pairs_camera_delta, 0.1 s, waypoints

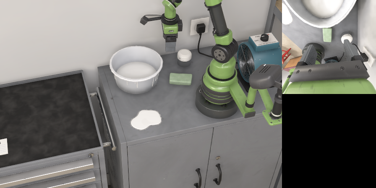R 112 -210 1830, 1 71 71, -7 -70 71, 79. Camera 1347, -1 -71 -71

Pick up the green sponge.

position x=+22 y=+32 z=+23 rotation rx=+0.1 ry=+2.9 rz=+2.9
